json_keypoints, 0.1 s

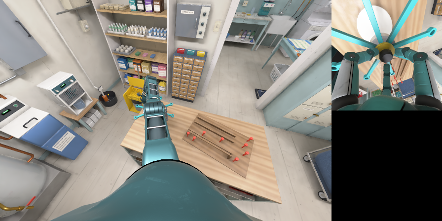R 645 129 1056, 14 -25 -96, 48 -83 28, 44, tips 0 -31 153, 26 15 152, -26 15 152. Base. Head 3 52. Camera 105 4 1713, 62 4 -79, 6 -100 0
{"arm": {"points": [628.3, 158.7, 1171.0, 629.9, 156.0, 1046.8, 660.5, 102.3, 1065.1], "thumb": [0.0, -30.6, 152.7], "index": [26.4, 15.3, 152.3], "middle": [-26.3, 15.2, 152.2]}, "base": [0.0, 0.0, 0.000], "head": [0.059, 0.905]}

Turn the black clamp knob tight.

{"arm": {"points": [615.9, 146.5, 1171.9, 618.6, 144.8, 1047.7, 670.8, 111.8, 1066.0], "thumb": [0.0, -30.3, 152.0], "index": [26.8, 15.2, 152.4], "middle": [-26.1, 15.3, 152.3]}, "head": [0.058, 0.905]}
